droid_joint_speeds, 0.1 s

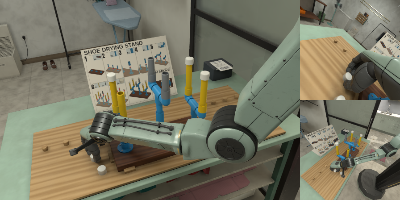R joints -39 18 66 -30 -53 48, 609 339 37, 9 0 -100, 100 5 9, 27, tips 20 33 149, 31 79 150, 8 79 150, -13 48 80. Torso joints 825. Base. Camera -80 436 695, 75 -37 -55, -47 -88 -6

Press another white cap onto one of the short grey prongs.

[0.00, 0.01, -0.04, -0.01, 0.03, 0.02, 0.82, 0.001, 0.027, -0.005, 0.000, -0.020, -0.004, 0.000, -0.014, -0.005, 0.000, 0.000, 0.000, 0.000, 0.000, 0.000, 0.00]
